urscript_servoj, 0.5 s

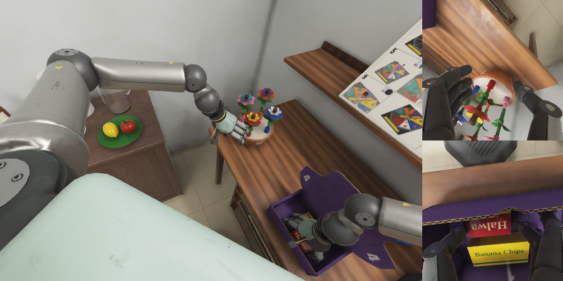R joints 81 47 -124 123 -57 -27 112, 330 -223 786, 0 0 -100, 67 74 1, 64, tips 0 -47 145, 23 78 145, 0 35 146, -23 78 145. L joints 82 51 -95 111 -54 -12 51, 546 139 936, 28 -36 -89, 11 93 -34, 69, tips 0 44 145, 23 -42 146, 0 -42 147, -23 -42 147. Torso joints 784. Base. Camera 120 33 1501, 52 26 -81, 44 -90 0
servoj([1.4064, 0.8183, -2.1723, 2.1542, -0.9865, -0.4781, 1.9604]) # right
rq_move(125) # right
set_thumb([0.000, -0.047, 0.145]) # right
set_index([0.023, 0.078, 0.145]) # right
set_middle([0.000, 0.035, 0.146]) # right
set_ring([-0.023, 0.078, 0.145]) # right
servoj([1.4256, 0.8926, -1.6605, 1.9436, -0.9354, -0.2019, 0.8950]) # left
rq_move(115) # left
set_thumb([0.000, 0.044, 0.145]) # left
set_index([0.023, -0.042, 0.146]) # left
set_middle([0.000, -0.042, 0.147]) # left
set_ring([-0.023, -0.042, 0.147]) # left
set_torso([0.784])
set_base([0.000, 0.000, 0.0000])

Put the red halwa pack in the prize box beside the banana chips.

servoj([1.4158, 0.8341, -2.1678, 2.1352, -0.9869, -0.4565, 1.9321]) # right
rq_move(154) # right
set_thumb([0.000, -0.038, 0.145]) # right
set_index([0.023, 0.077, 0.145]) # right
set_middle([0.000, 0.021, 0.144]) # right
servoj([1.4257, 0.8916, -1.6604, 1.9422, -0.9358, -0.2013, 0.8950]) # left
rq_move(114) # left
set_thumb([0.000, 0.045, 0.145]) # left
set_index([0.023, -0.043, 0.147]) # left
set_middle([0.000, -0.043, 0.147]) # left
set_ring([-0.023, -0.043, 0.147]) # left
set_base([0.000, 0.000, 0.0003])
